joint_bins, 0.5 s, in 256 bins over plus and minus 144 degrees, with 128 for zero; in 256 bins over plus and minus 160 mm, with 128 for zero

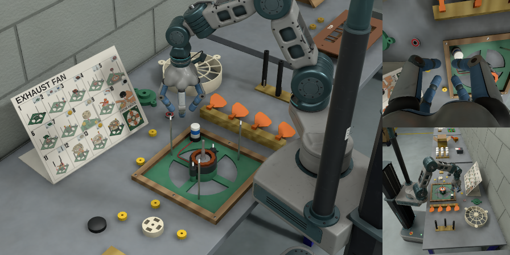R joints 33 -67 21 105 -1 55 -105, 510 125 924, -1 0 -100, -77 64 1, 41, tips 0 -30 157, 30 0 157, 0 30 157, -30 0 158. Torso joints 578. Base. Camera -609 1089 2024, 58 -52 -63, -67 -74 0

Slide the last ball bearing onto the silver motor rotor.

127 138 144 114 128 126 122 66 128 128 128 128 128 128 128 128 128 128 128 128 128 128 128 128
